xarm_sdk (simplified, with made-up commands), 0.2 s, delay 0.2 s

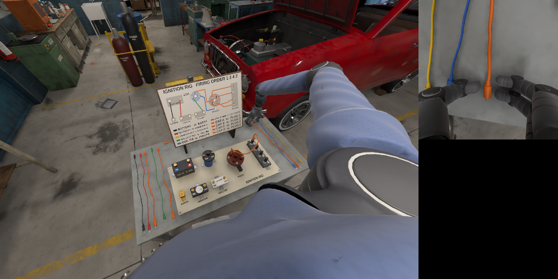R 756 -764 822, 0 0 -100, -9 100 0, 25, tips 0 -24 158, 15 22 159, -15 23 159. Base. Camera 124 -42 1725, 55 -26 -79, -43 -90 0
arm.set_servo_cartesian([755.6, -763.6, 821.6, -179.8, 0.2, -174.7])
arm.set_gripper_position(137)
arm.move_thumb(0.0, -24.3, 158.1)
arm.move_index(15.2, 22.4, 159.4)
arm.move_middle(-15.2, 23.0, 159.5)
base.move(0.0, 0.0, 0.0)

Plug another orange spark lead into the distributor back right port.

arm.set_servo_cartesian([756.2, -764.0, 818.6, -179.8, 0.1, -174.7])
arm.set_gripper_position(72)
arm.move_thumb(0.0, -18.5, 158.4)
arm.move_index(15.2, 15.9, 159.6)
arm.move_middle(-15.2, 15.4, 159.7)
